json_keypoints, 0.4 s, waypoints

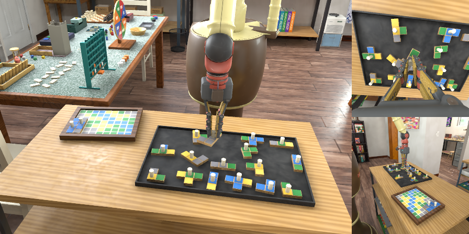R 599 151 108, 0 1 -100, -41 91 1, 12. Camera 1436 408 668, -78 -37 -51, -43 90 0
{"arm": {"points": [599.0, 150.3, 228.0, 605.4, 136.6, 107.9, 592.4, 165.6, 108.1]}}

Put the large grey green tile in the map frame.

{"arm": {"points": [626.3, -2.6, 228.3, 626.5, -12.8, 108.3, 625.3, 7.5, 108.4]}}
